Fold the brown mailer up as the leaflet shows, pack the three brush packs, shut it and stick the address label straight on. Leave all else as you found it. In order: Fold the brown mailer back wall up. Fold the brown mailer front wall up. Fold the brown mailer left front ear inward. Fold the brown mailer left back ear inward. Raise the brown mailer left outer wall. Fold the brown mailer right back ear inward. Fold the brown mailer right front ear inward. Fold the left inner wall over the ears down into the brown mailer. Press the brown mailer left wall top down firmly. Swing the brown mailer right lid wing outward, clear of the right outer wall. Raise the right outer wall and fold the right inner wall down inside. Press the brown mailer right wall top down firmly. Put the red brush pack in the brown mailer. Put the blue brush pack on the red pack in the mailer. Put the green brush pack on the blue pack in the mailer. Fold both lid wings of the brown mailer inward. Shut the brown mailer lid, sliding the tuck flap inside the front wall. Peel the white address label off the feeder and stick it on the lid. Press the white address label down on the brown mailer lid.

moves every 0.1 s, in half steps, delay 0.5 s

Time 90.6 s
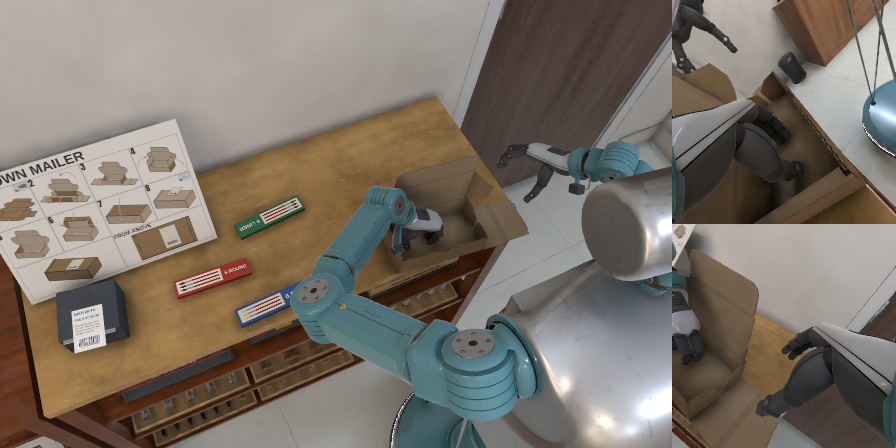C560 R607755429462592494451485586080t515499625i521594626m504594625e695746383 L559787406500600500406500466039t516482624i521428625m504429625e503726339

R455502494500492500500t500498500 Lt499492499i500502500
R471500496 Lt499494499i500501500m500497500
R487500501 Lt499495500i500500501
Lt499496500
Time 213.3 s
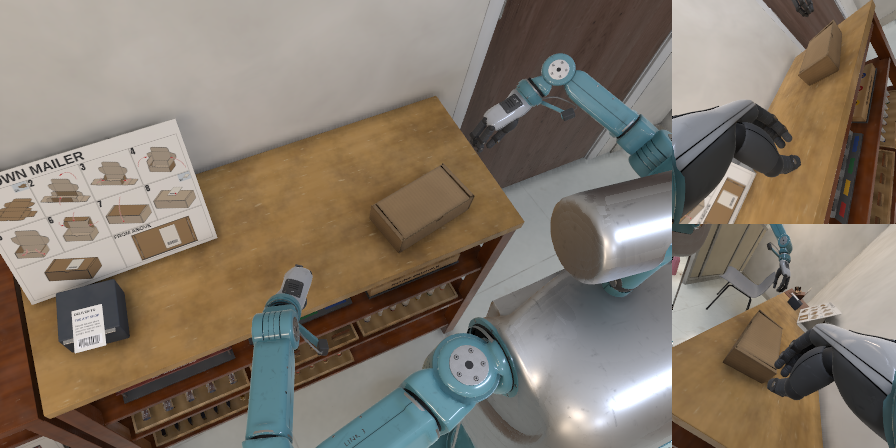C560 R596756454481598491411479459012t516530625i521559626m504555626e676727424 L484765358493596527481525405024t515473624i521434625m504434626e496706256

Rt500506499m500499499 L406496433549480499500
Rt501512496i499491497m500496498 L406498433549480499500
Rt503521491i499485493m500492496 L403496432548478497500
Rt503522490i499484492 L403496432548478497500
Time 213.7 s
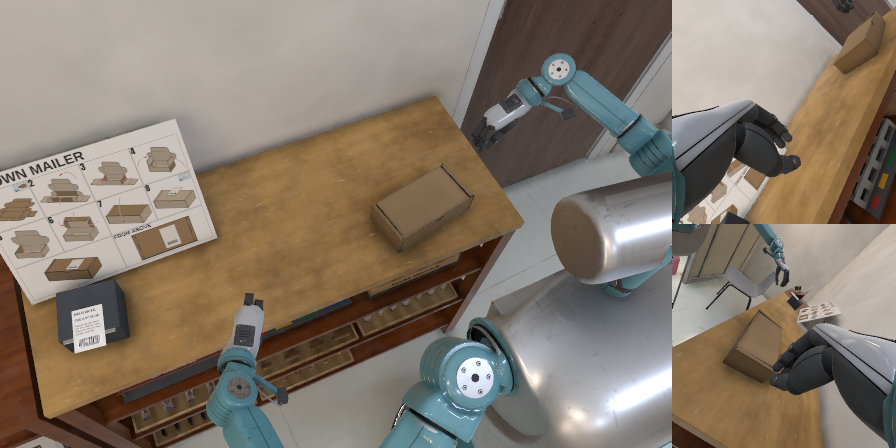C560 R596756454481598492411479459000t515537625i521553626m504551626e676727424 L463764344489583554494554416024t515473624i521434625m504434626e513728247

Rt502515494i498490495m500496498 L416496442542480497500
Rt501508497i498495498m500499499 L451498467523488498500
Rt501500500i502498500m500501501
Rm500501500
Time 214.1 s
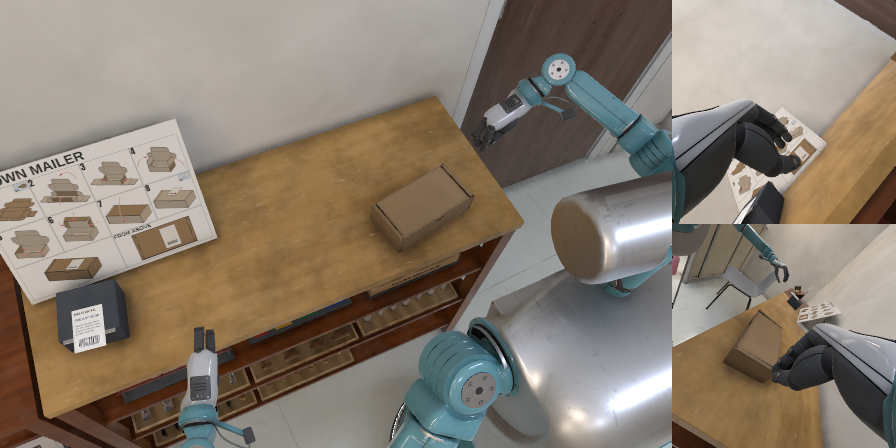C560 R596756454481598492411479459000t515543624i522550626m504549625e676727424 L443762330481558579506581442024t515473624i521434625m504434626e517747257

Rt500500499i499498499
Rt500500499
Ri500499499
Rt501502499 B502504500
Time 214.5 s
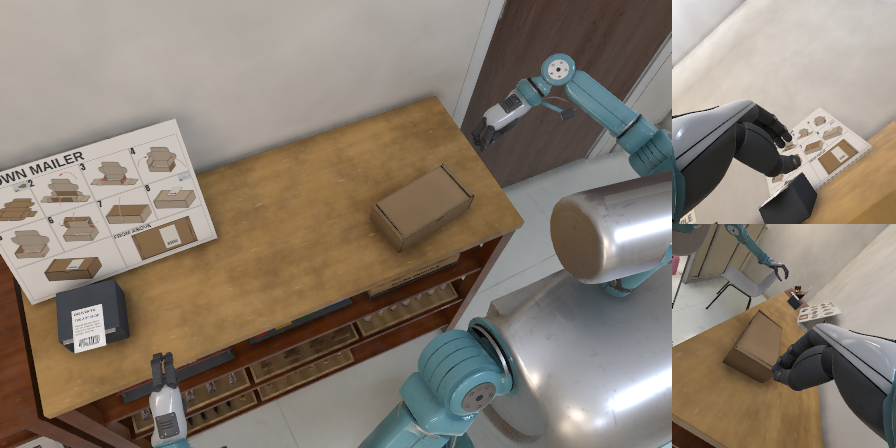C560 R596756454481598492411479459000t514544623i522551626m504549625e676727424 L432761323474542587512591460024t515473624i521434625m504434626e512751266

B506516500
Rm501499500 B510531501
B515542501
Rm500499500 B517549501
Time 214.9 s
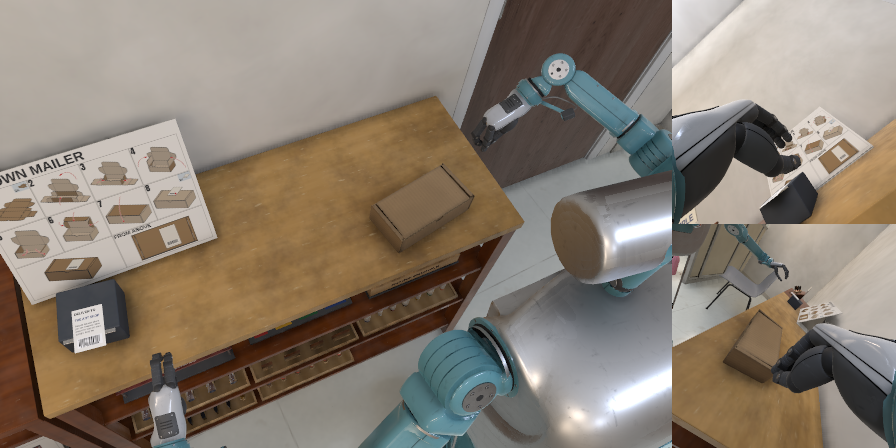C560 R596756454481598492411479459000t513540623i521548625m504550625e676727424 L431761323474543587512590459024t515473624i521434625m504434626e512750265

B518550501
Ri500502500 B516546501
B513537501
B509524501
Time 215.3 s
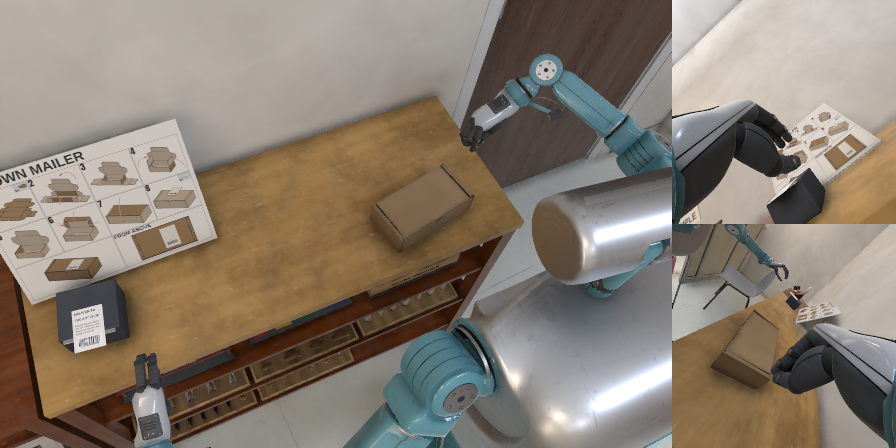C560 R583756452481598492411479459000t513540623i522548625m504549625e663727423 L419761321474543587512590459024t515473624i521434625m504434626e500750264

Rt501502499 B503509500
Ri501502500
hold
hold
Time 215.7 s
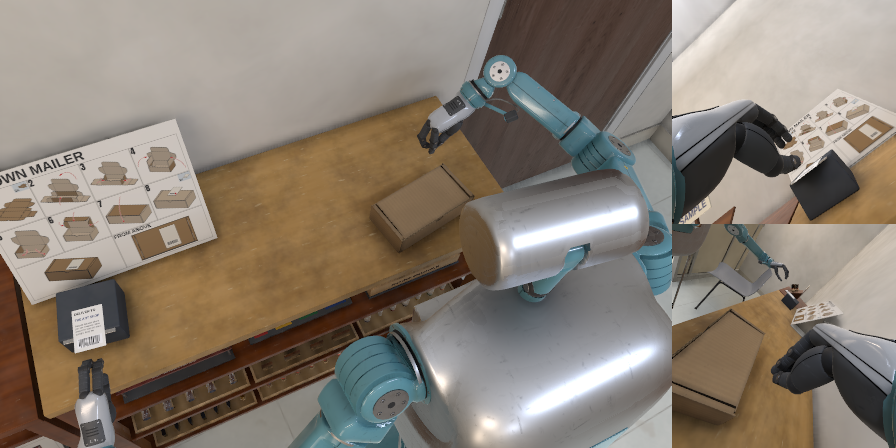C560 R560756451481598491411479458000t513540623i522548625m504549625e641727421 L397761319474543586513590459024t515473624i521434625m504434626e478750262

hold
hold
hold
hold
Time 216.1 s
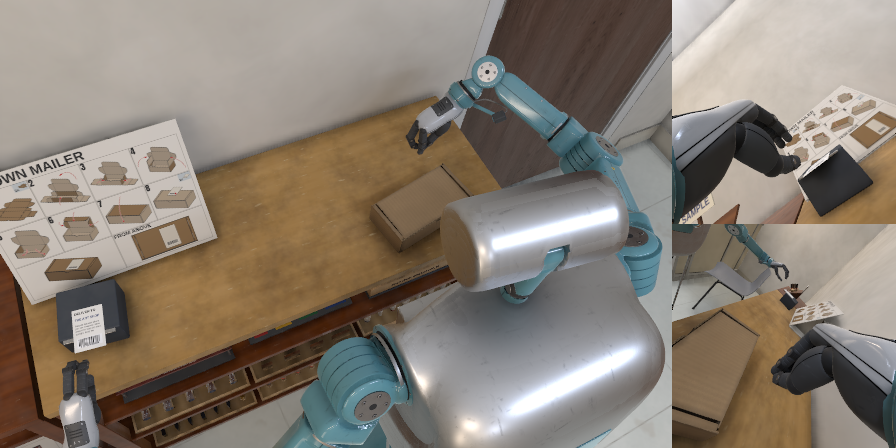C560 R559756450481598491411479459000t513540623i522548625m504549625e639727421 L395760319474543587512590459024t515473624i521434625m504434626e476750262

hold
L493532520
L486566542502500499500e470506544
L486566542e462492534
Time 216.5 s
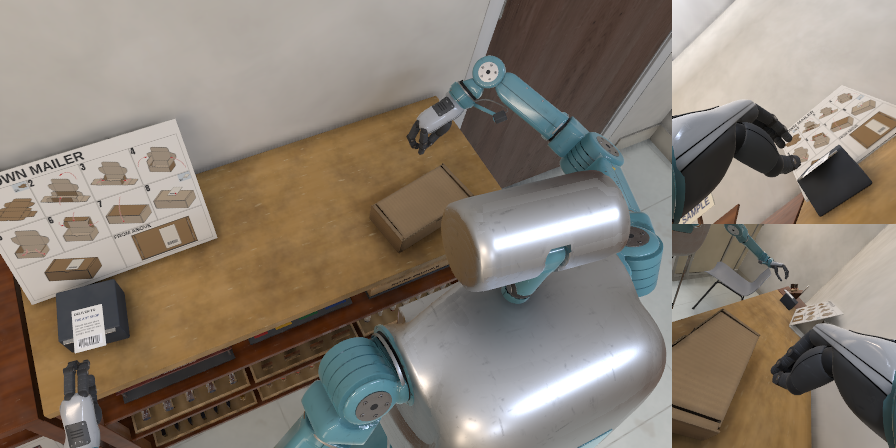C560 R558756450481598491411479459000t513540623i522548625m504549625e639727421 L395761319474543586512590459024t515473624i521434625m504434626e476750262

L491532521e476488511
L499508503498500501500
hold
L500500500
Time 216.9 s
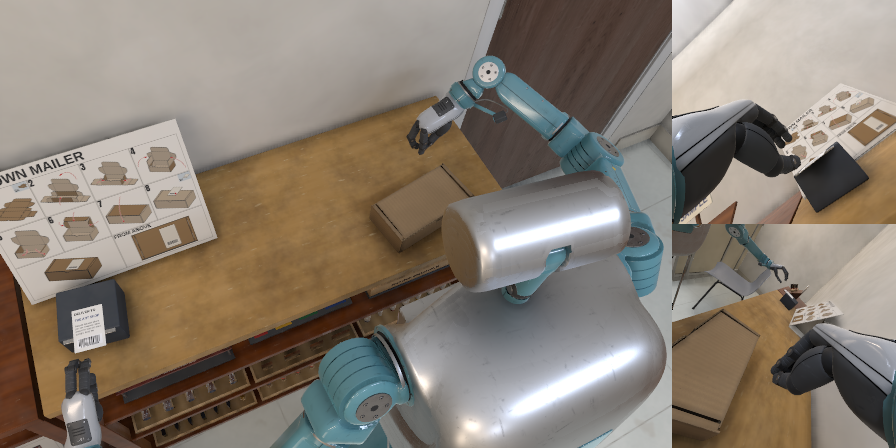C560 R558756450481598491411479459000t513540623i522548625m504549625e639727421 L393768323474542587513591460024t515473624i521434625m504434626e473751266

L497500510497498499500
L493500526495494498500
L490498536493492498500
L490498536493494498500
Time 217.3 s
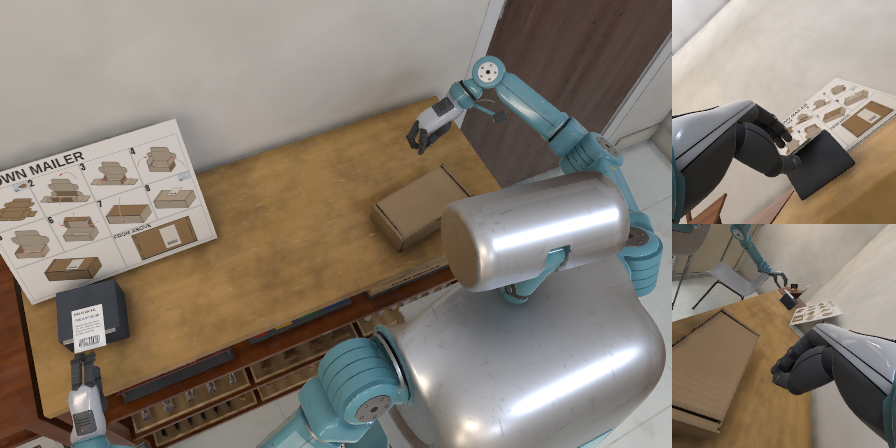C560 R558756450481598491411479459000t513540623i522548625m504549625e638727421 L392772325474542587512591460024t515473624i521434625m504434626e470750268

L491500533497496499500e496496501
L492500531e487488501
L493500522e488488502
hold
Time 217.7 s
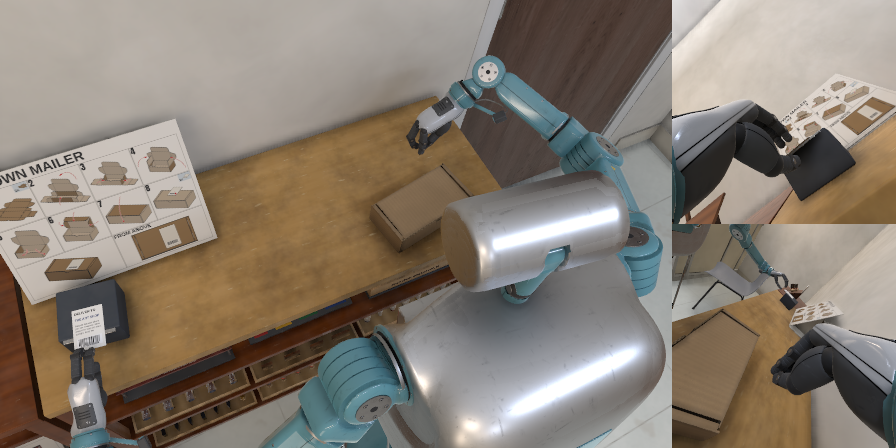C560 R558756450481598491411479459000t513540623i522548625m504549625e638727421 L391772329472545585514590458024t515473624i521434625m504434626e470750268

hold
hold
hold
hold
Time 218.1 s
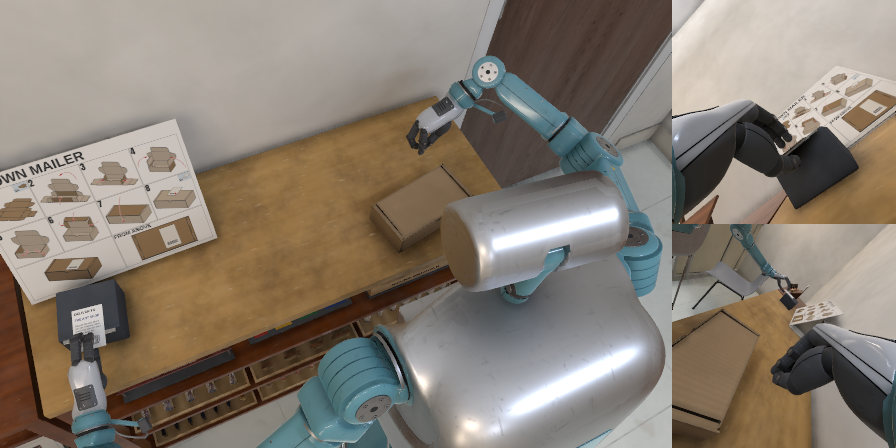C560 R558756451481598491411479459000t513540623i522548625m504549625e639727421 L389772336470546583516589456024t515473624i521434625m504434626e469749268

hold
L502500499
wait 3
Lt500495500i500504500m500506500
hold
Lt500495500i500504500m500506499
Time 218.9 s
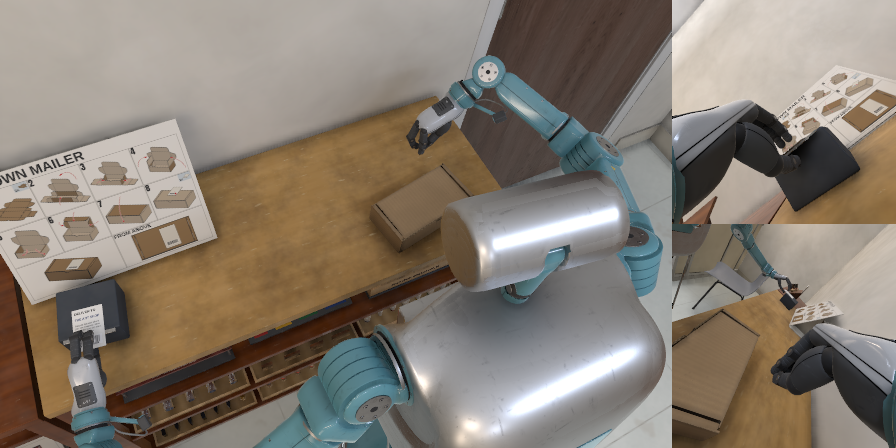C560 R558756451481598491411479459000t513540623i522548625m504549625e638727421 L389772336470546583516589456024t515473624i521434625m504434626e469749268

Lt500495500i500504500m500506499
Lt500496500i500504500m500506500
Lt500495500i500504500
Lt500495500i500504500m500505500
Lt500495500i500504500m500505500
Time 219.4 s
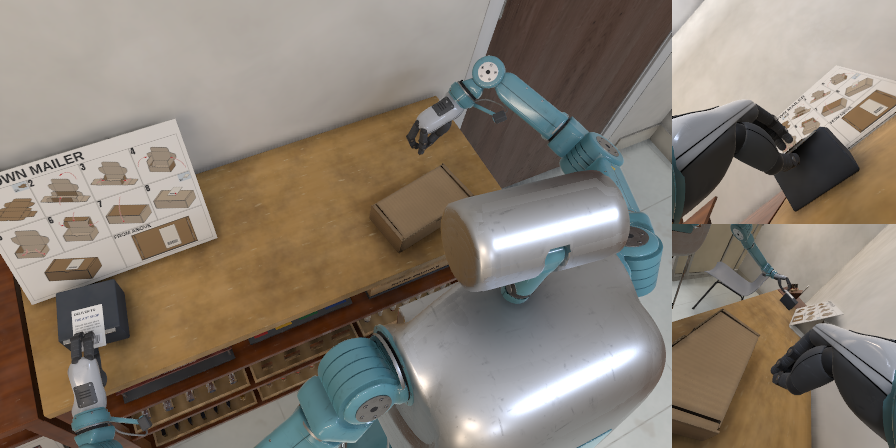C560 R558756450481598491411479459000t513540623i522548625m504549625e638727421 L389772336470546583516589456015t515468624i521438625m504440626e469749268

Lt500495500i500505500m500501500
Lt500500499i500505500
Lt500501499i500505500
Lt500494498i500502499m500505498
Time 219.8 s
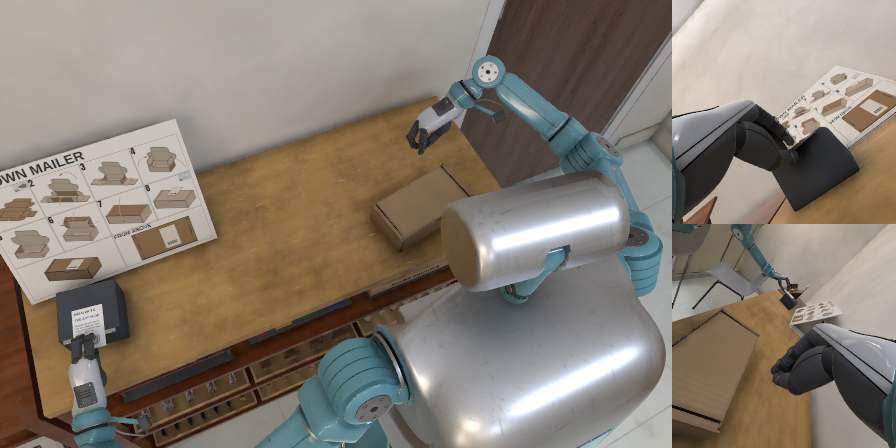C560 R558756450481598491411479459000t513540623i522548625m504549625e638727421 L389772336470546583516589456005t515463625i521442625m504445626e469749268

Lt501487497i500504498m500506498
Ri500503500 Lt501483495i499506496m500506497
Li499508496m500507497
L498504501497500499500t501488495
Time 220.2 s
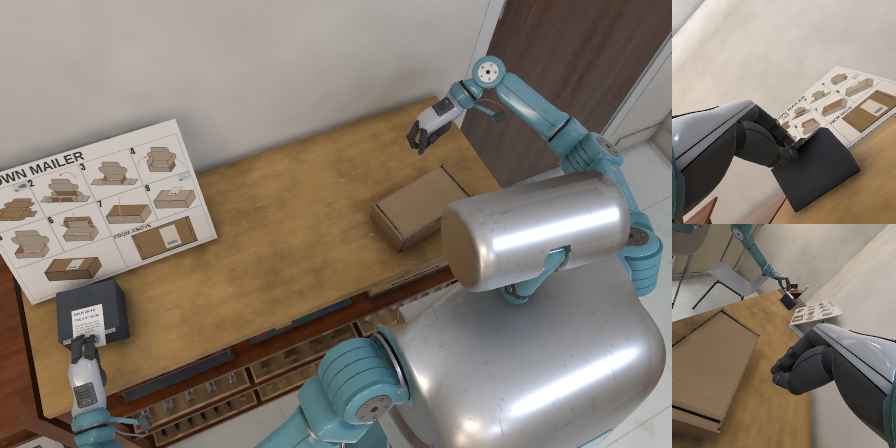C560 R558756450481598491411479459000t513540623i522548625m504549625e638727421 L389772336470546583516589457002t515462624i521446626m504446626e469749268

Lt501488496
Lt501489496m501508496
hold
L501498497
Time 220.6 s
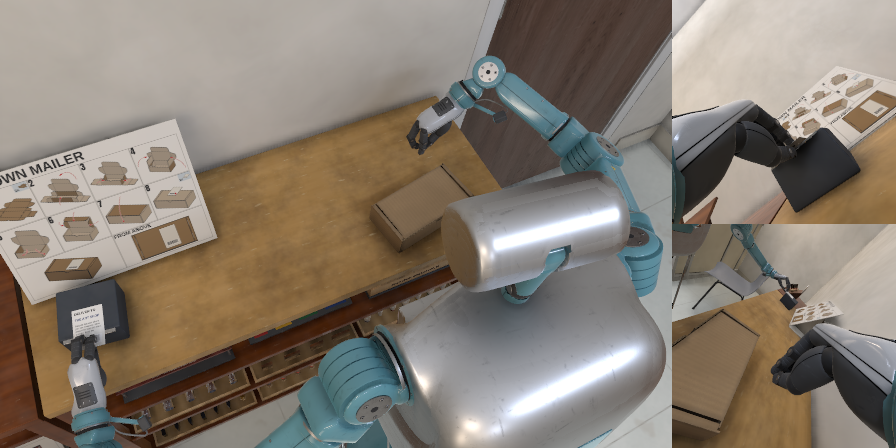C560 R558756450481598491411479459000t513540623i522548625m504549625e639727421 L389771336470546583516589457000t515458624i521446625m504446626e469749268

L503482492
Rt500502499 L505468485e516502481
L507460478e519504482
L505460481m500505498e514500482
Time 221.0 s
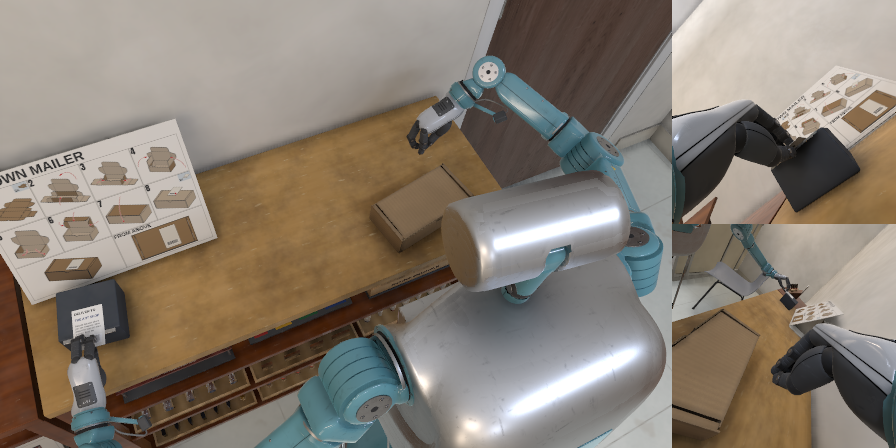C560 R558756450481598491411479459000t513540623i522548625m504549625e639727421 L389771336470547583516588456000t515458624i521446625m504446626e468749268

L504460483e511492479
L503460486e509488477
L503456490
L502462495
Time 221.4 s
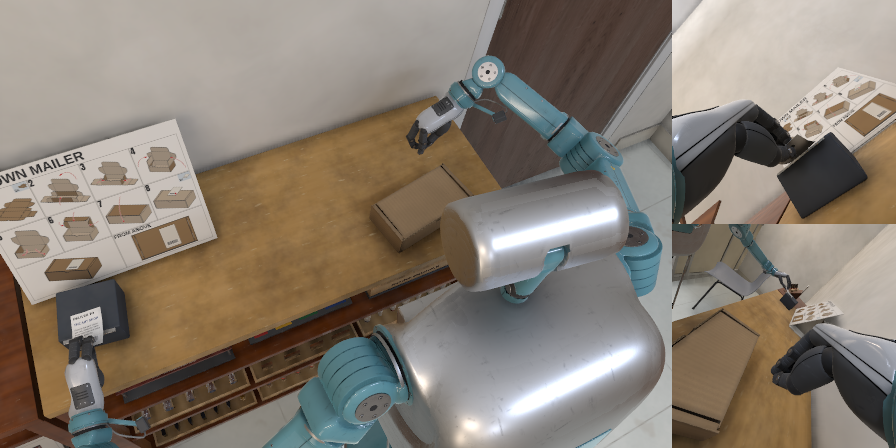C560 R558756450481598491411479458000t513539623i522548625m504549625e638727421 L390766333470547583516588456000t515458624i521447625m505448625e471749265

L502480499
hold
hold
B500499500
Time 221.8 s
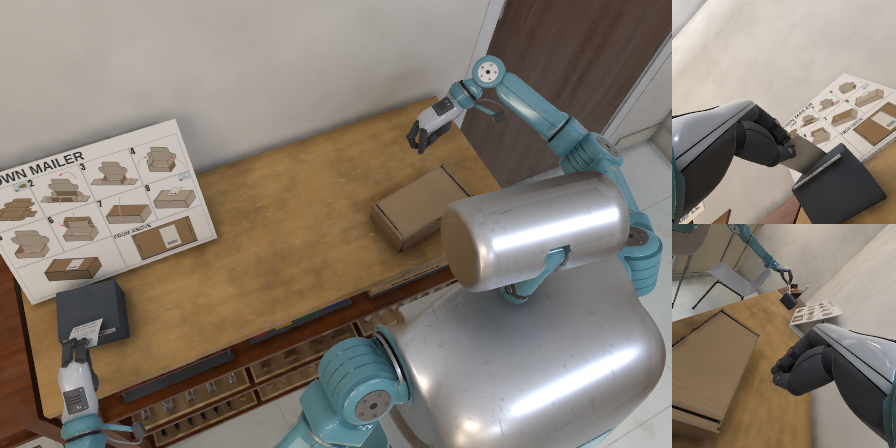C560 R558756450481598491411479459000t513539623i522548625m504549625e638727421 L391757330470547583516588456000t515458624i521447625m505448626e473747260

B498492500
L500500500 B494479500
B491464501
Rt501503500 B488454501
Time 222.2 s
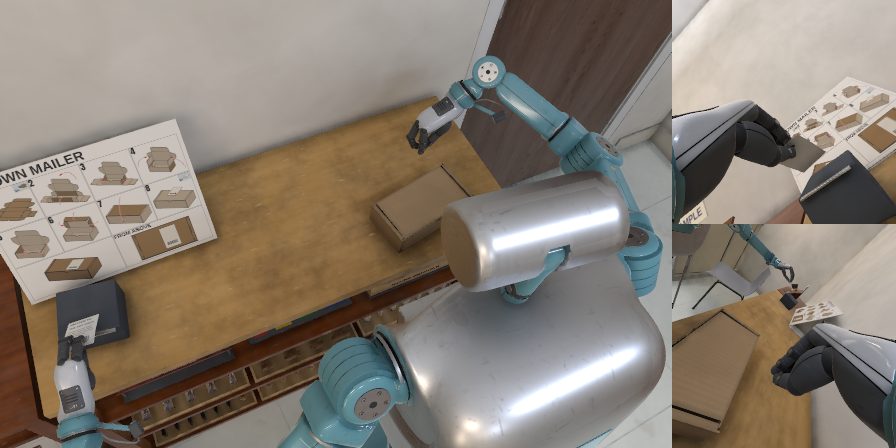C560 R558756451481598491411479459000t513539623i522548625m504549625e639727421 L391755330470547583516588456000t515458624i521447625m505448626e473746259

B487450501
B488453501
Rt501503499 B490461501
B493473500
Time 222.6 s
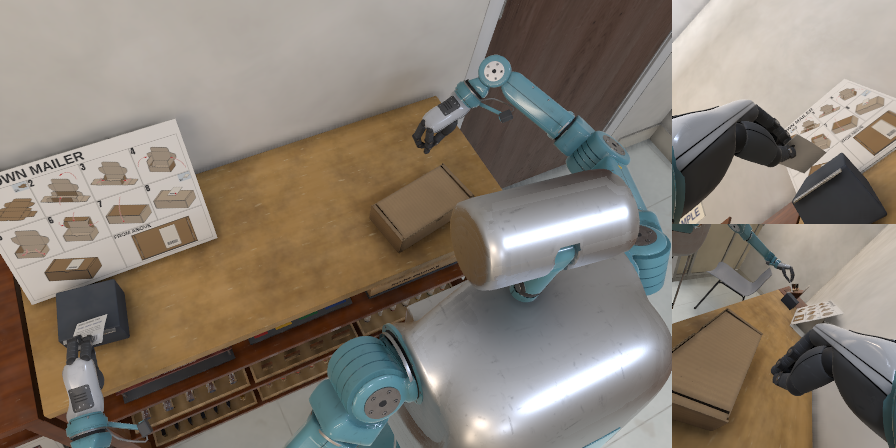C560 R567756452481598492411480458000t513539623i522548625m504549625e647727423 L399755332470547583516588456000t515458624i521447625m505448626e482746260

B497489500
hold
hold
hold
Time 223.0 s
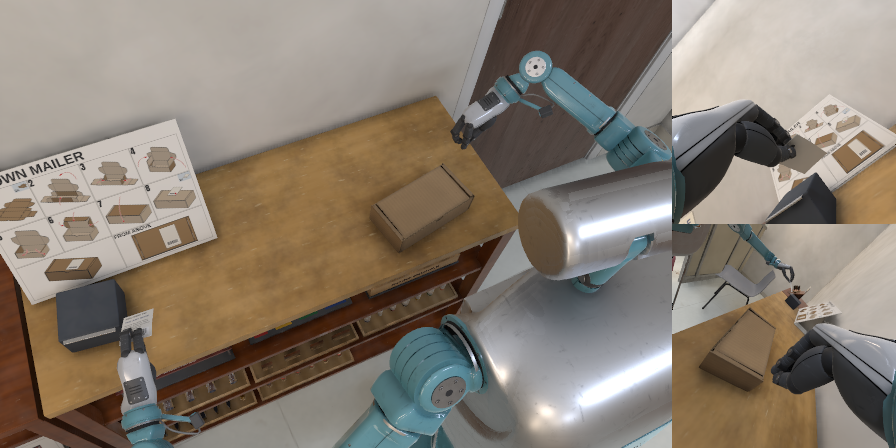C560 R588756456481598491412479458000t513540623i522548625m504549625e668727427 L421754335470547583516588456000t515458624i521447625m505448626e503746264

hold
hold
hold
hold
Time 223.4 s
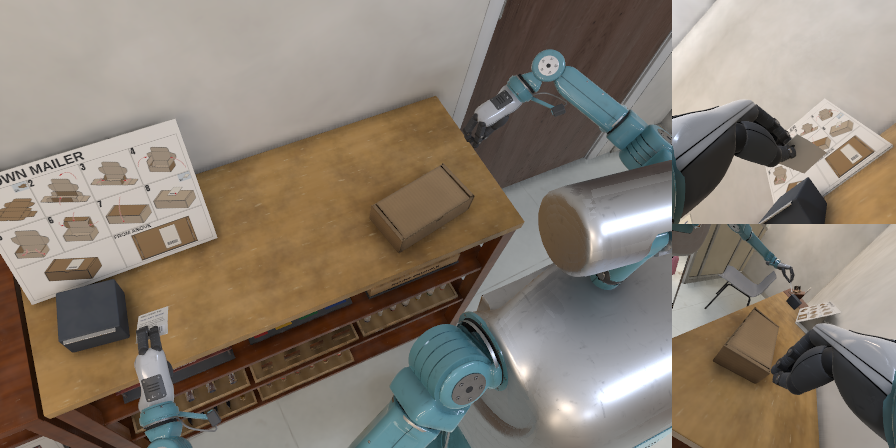C560 R590756456481598491412479458000t513540623i522548625m504549625e671727427 L423755335470547583516588456000t515458624i521447625m505448626e506746264

hold
L536496531493500498500
L573492562489500498500
Rt501502499 L591488575486498497500
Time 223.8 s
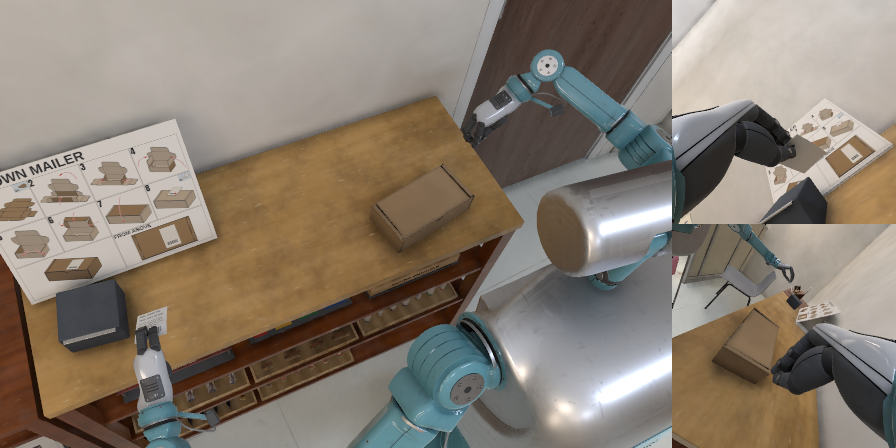C560 R590756456481598491412479458000t513540623i522548625m504549625e671727427 L424755335470547583516588456000t515458624i521447625m505448626e506746264

L589490575486498497500e522476462
L587492576486500497500e508470469
L587492576486500497500e494468479
L588488573487500499500e478456483
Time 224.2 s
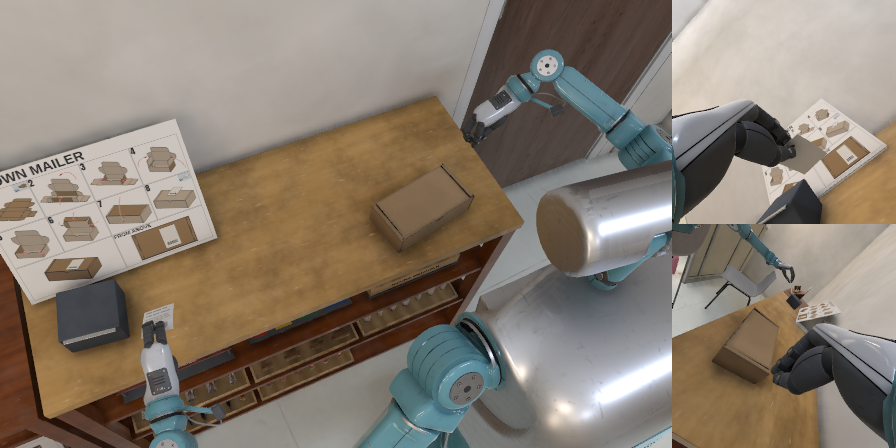C560 R590756456481598491412479458000t513540623i522548625m504549625e671727427 L431754342470551581517586452000t515458624i521447625m505448626e510746261

L588490573489500498500
L589492571490498497500
L590496568491498499500e419414524
L591498564494496500500e405406554
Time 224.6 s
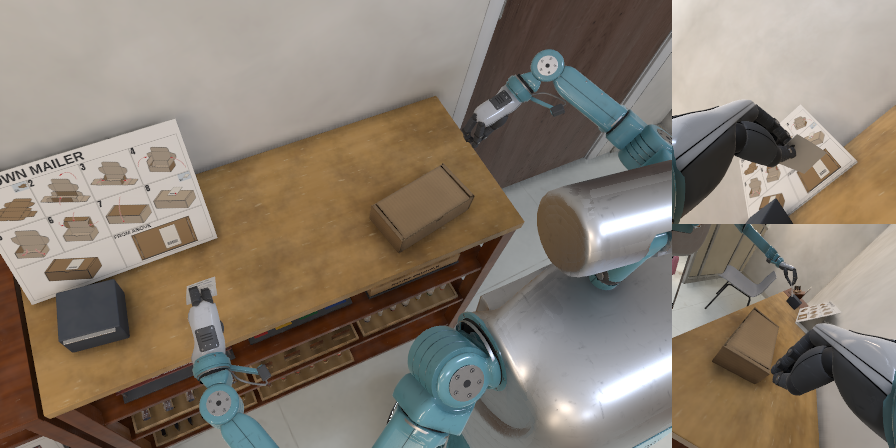C560 R590756456481598491412479458000t513540623i522548625m504549625e671727427 L447753356470559575520580444000t515458624i521447625m505448626e513742255

L592498561e394398592
L596500560500496500500e391404636
L598502559501494502500
L599506556501492504500e435464698
